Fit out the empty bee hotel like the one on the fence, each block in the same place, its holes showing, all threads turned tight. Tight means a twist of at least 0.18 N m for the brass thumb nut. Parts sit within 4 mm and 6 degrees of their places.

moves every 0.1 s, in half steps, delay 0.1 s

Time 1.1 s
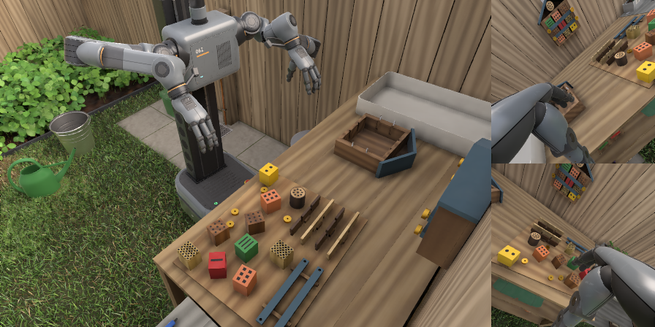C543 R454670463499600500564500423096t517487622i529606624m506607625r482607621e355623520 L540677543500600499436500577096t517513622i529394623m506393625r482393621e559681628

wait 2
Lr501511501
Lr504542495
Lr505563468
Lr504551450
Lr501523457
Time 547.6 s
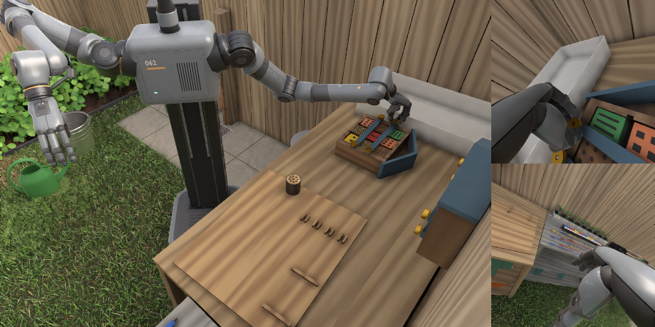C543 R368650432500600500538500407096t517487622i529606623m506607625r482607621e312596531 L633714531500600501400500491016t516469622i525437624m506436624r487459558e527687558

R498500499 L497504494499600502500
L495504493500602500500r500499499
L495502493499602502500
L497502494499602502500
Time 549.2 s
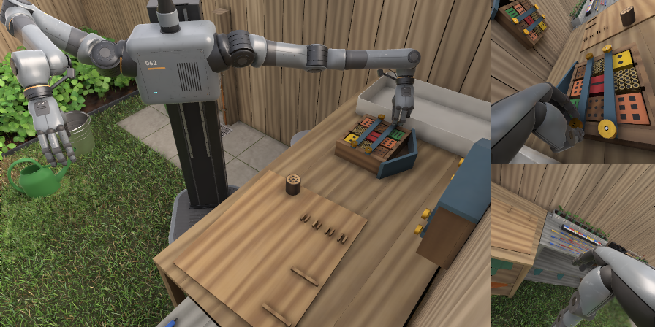C543 R368650432500600500537500407096t517487622i529606623m506607625r482607621e312596531 L633714531501600499510501600016t518470623i525438624m506438624r486457556e552654550

hold
hold
L500500500500500500500
hold
hold
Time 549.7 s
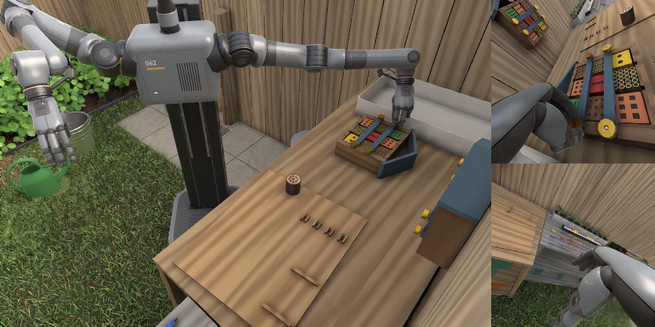C543 R368650432500600500537500407096t517487622i529606623m506607625r482607621e312596531 L633714531502600499510501599016t518470622i525438624m506438624r486457556e552654550

Lt501478493i499512496m500509496
Lt501483495i499509497m500507497
L496498498501498503500t500493498i500504499m500503499
L495496497503496504500t500501500i500499500m500499500
L495498497501490503500m500499500
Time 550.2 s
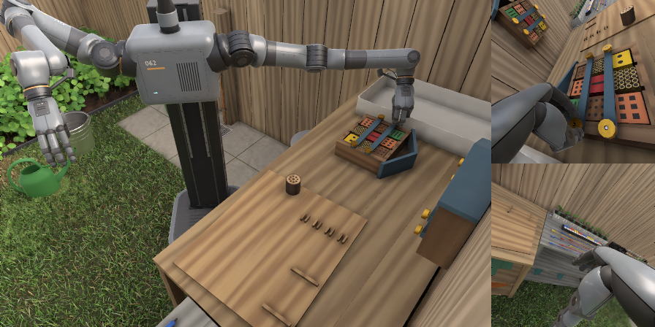C543 R368650432500600500537500407096t517487622i529606623m506607625r482607621e312596531 L633714531501600500509500600017t518471623i525438624m506437625r486457556e552655551

L496498498501480503500t501501500i500498500m500498500
L496500498501456503500t501500500i500497500m500498500
L497502496500436500500t501504499i501494500m500494499r500501501
L498502499500422500500t500505500i501494500m500493500r500501505
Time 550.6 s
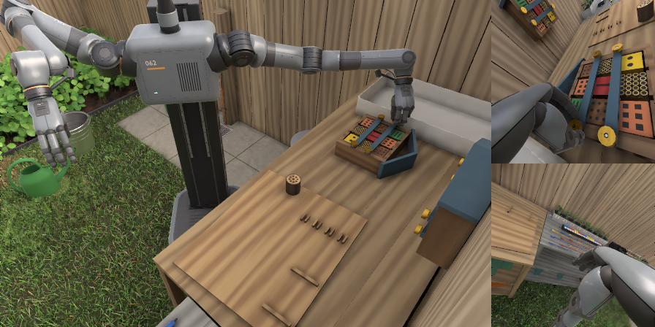C543 R368650431500600500537500407096t517487622i529606623m506607625r482607621e312596531 L633714531499600501485499599023t518475623i525435624m506435624r486457556e544665562

L498502499500410500500t499505500i500495500r500503506
L499500497500402500500t499502501r500502507
L500500496500400500500r500501505e447552515
L502500496498398499500t500499500r500500504
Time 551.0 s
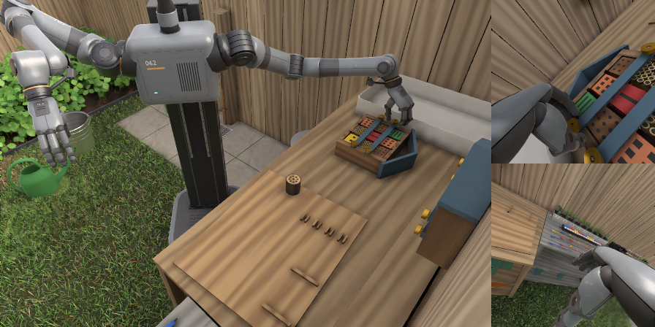C543 R368650432500600500537500407096t517487622i529606623m506607625r482607621e312596531 L633714531499600501433499574034t517479623i526429624m506429624r487460562e533673570

L504502497500400500500
L505500498500398500500
L504500500500398500500
L502500501502398501500
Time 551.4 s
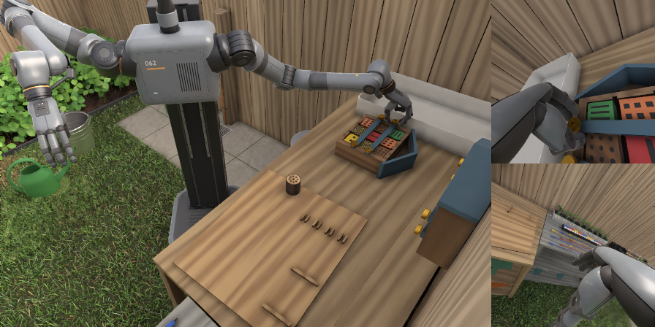C543 R368650432500600500537500407096t517487622i529606623m506607625r482607621e312596531 L634713531500600499400500499033t517478623i526429624m506428625r487460566e527685562

L504500502504398502500
L504500502502398501500
L504500502502398501500
L503498504501396503500
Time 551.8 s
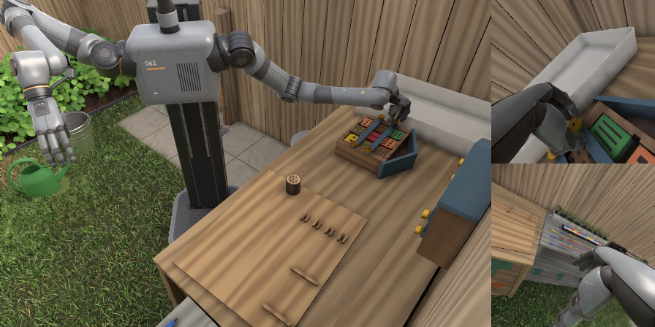C543 R368650432500600500537500407096t517487622i529606623m506607625r482607621e312596531 L634714531501600499428500431033t517478623i526429624m506428625r487460566e534686544

L501498503501398503500
L500498504503404504500
L500498504503418504500
L501496503501430503500e546418443
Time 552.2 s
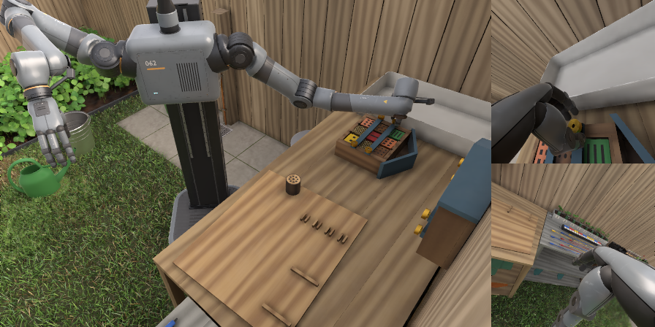C543 R368650431500600500537500407096t517487622i529606623m506607625r482607621e312596531 L634714532500600500492500400033t517478623i526429624m506428625r487460566e545674525

L499498502500442500500
L498496504500466500500
hold
hold
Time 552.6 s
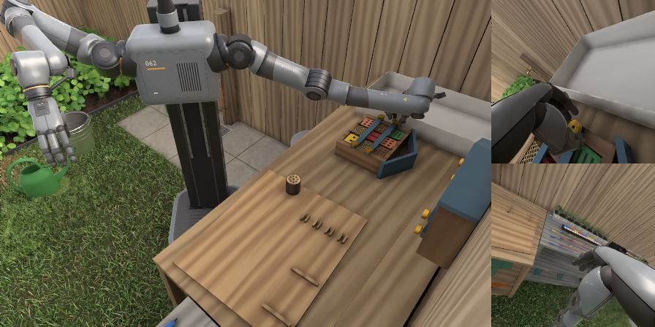C543 R368650432500600500537500407096t517487622i529606623m506607625r482607621e312596531 L634714532500600500525500403033t517478623i526429624m506428625r487460566e551663518

hold
L499502497t499497500i500502500m500504500
L497502492t499496500i500503500m500505500
L497502492500502500500m500505500
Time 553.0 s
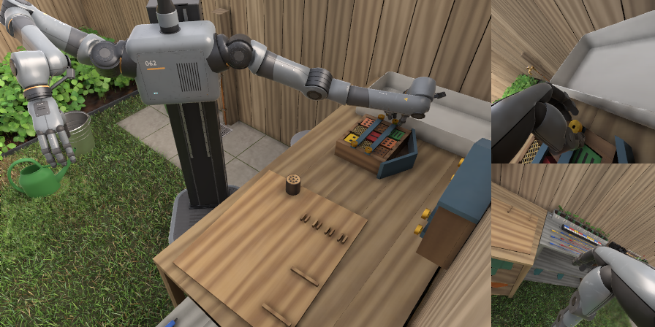C543 R368650432500600500537500407096t517487622i529606623m506607625r482607621e312596531 L634714531500600500525500403029t517476623i526431624m506431625r487460566e551663518

L499500497t500496500i500503500m500505500
Li500503500m500505500
L499498502500502500500t500497500i500503500m500505500
L500500500500510500500t500497501i500503501m500500499
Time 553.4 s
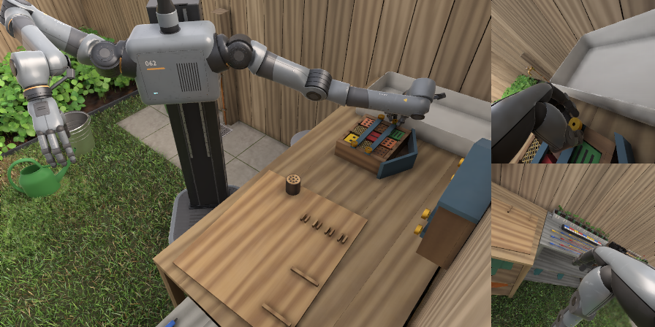C543 R368650432500600500537500407096t517487622i529606623m506607625r482607621e312596531 L633714531500600500524500403021t517473623i525434624m506436625r487460566e550664518

L499500497500526500500t500501500i500503500m500499499
L500502496500556500500i500504500e463574541
L499502497500584500500t501494498i500503499m500504499
L498502499500598500500t502483496i499507498m500509498r500500498
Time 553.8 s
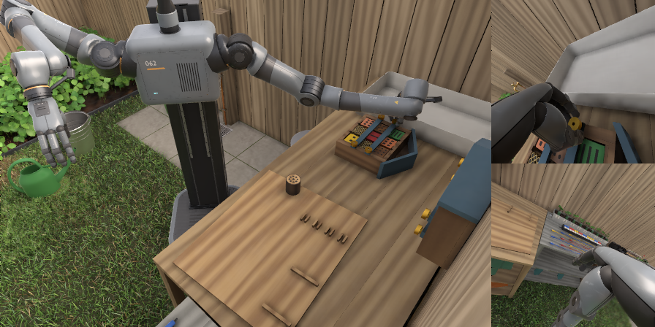C543 R368650432500600500537500407096t517487622i529606623m506607625r482607621e312596531 L634714531499600500485500401021t517472623i525435625m506435624r487460566e543678527

L499502497500602500500t503475492i499512496m500513495r500500497
R500500500 L498502495498602499500t502476492i499512496m500513495
L500502496498602499500i499513496r500500497
L500502496498600499500r500500497e460510585
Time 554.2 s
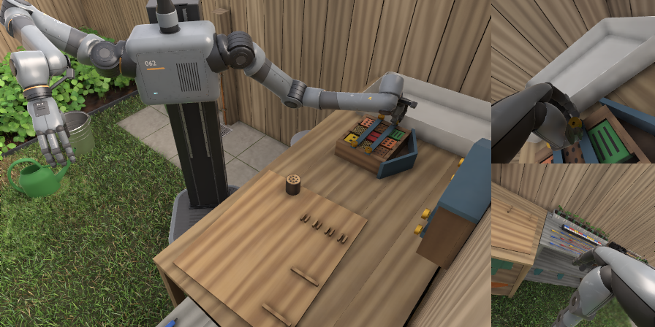C543 R367650432500600500537500407096t517487622i529606623m506607625r482607621e312596531 L633714531500600500427500431016t517468623i525436624m506436624r487460563e534687542

L499502493498602499500i499512496
L497502492500602500500r500500497
L497504494500600500500
L497504494497602501500
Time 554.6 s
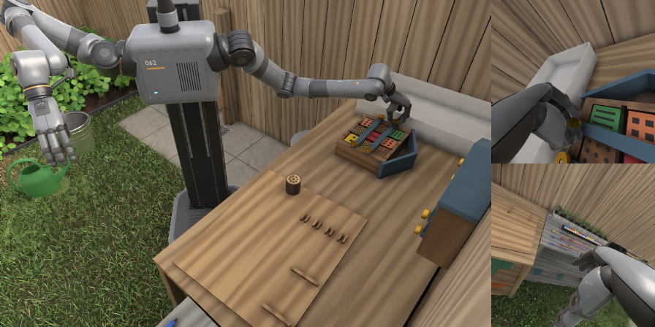C543 R368650432500600500538500407096t517487622i529606623m506607625r482607621e312596531 L633714531500600501400500509016t515469623i525437624m506436625r487460559e527685562

R499500497 L497504494497602501500t505477491m500514494r500499498
L497504494497602501500
L497502494499602502500
R499502497 L497502494499600502500r500499499
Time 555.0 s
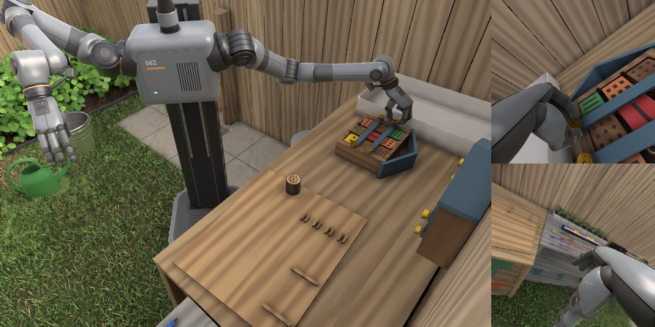C543 R368650432500600500538500407096t517487622i529606623m506607625r482607621e312596531 L633714532500600501434500575016t516469623i525438624m506437624r487459558e533674569

L497500494497598501500
L496500495497582501500
L497500496499562502500t505475491i499509497m500512495r500499499
R499502497 L497500496501552503500
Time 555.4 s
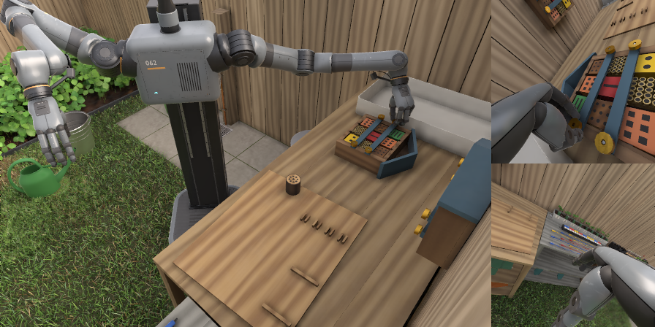C543 R367650432500600500537500407096t517487622i529606623m506607625r482607621e312596532 L633714531501600500488500599016t517470623i525439624m506438624r486458557e546662559

R502502496 L496498498500546500500
L496498498500528500500
R499500497
hold
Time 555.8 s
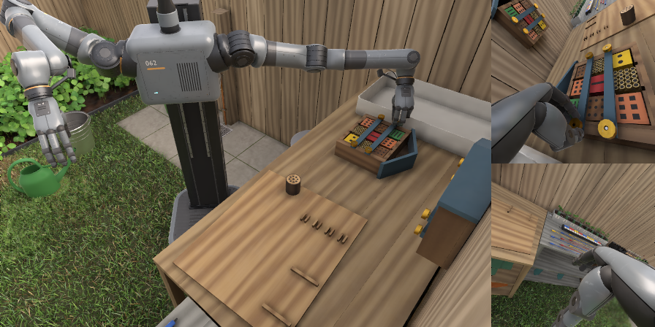C543 R368650432500600500537500407096t517487622i529606623m506607625r482607621e312596531 L633714531501600500510500599016t518471623i525438624m506439624r486457556e552654550

hold
L496496498501498503500t501481494i500506498m500507497
L496496495501496503500t500495499i500502499m500502499
L496496495501488503500t500501500i500499500m500499500
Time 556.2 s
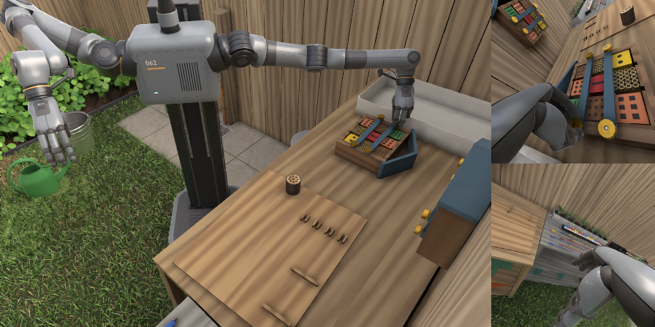C543 R368650432500600500537500407096t517487622i529606623m506607625r482607621e312596531 L633714531501600500509499600017t517471623i525438624m506438624r486457556e552655551

L496498495499476502500t500501500i500499500
L495500497499454502500t501501500i500498500m500498500
L496502498501434503500t501500500i500497500m500497500
L496502498501420503500t501503499i501493500m500493500r500501502
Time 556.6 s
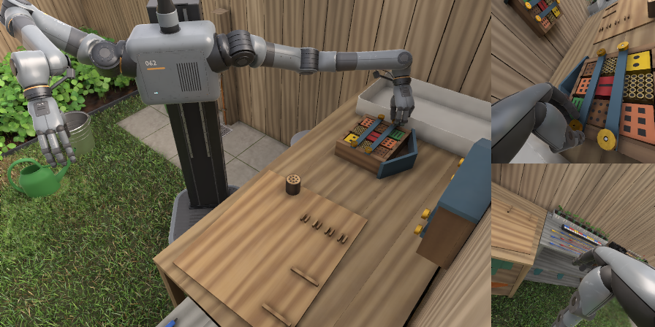C543 R368650432500600500537500407096t517487622i529606623m506607625r482607621e312596531 L633714531501600501484500599022t517475624i525436624m506436624r486457556e546661559

L499502497499408502500t500504499m500493500r500502506
L499500497499402502500t500503500i500495501r500503506
L501500498500400500500t499501500r500502506e448552513
L501500498500400500500r500500505
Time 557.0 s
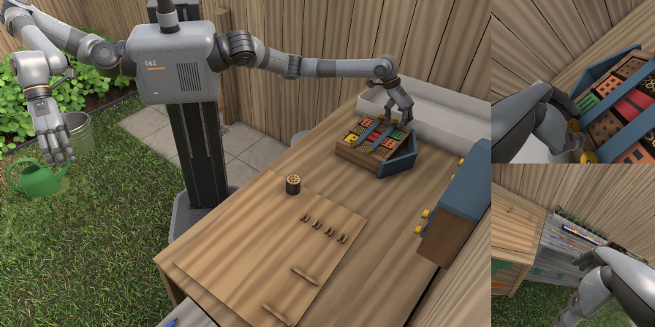C543 R367650432500600500537500407096t517487622i529606623m506607625r482607621e312596531 L633714531500600501419499559033t517478623i526429625m506429624r487460563e530676571

L504500497500398500500r500500504
L504500497500398500500
L504502500502398501500
L504500502502398501500
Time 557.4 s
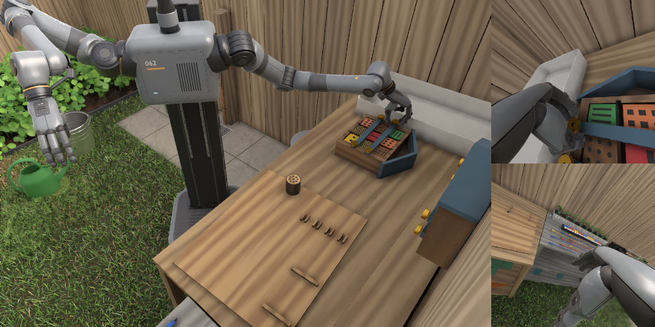C543 R368650432500600500537500407096t517487622i529606623m506607625r482607621e312596531 L633714531500600499401500488033t517478623i526429625m506429624r487460566e528684562

L504500502502398501500
L504500502502398501500
L503498504504398502500
L503498504503398504500
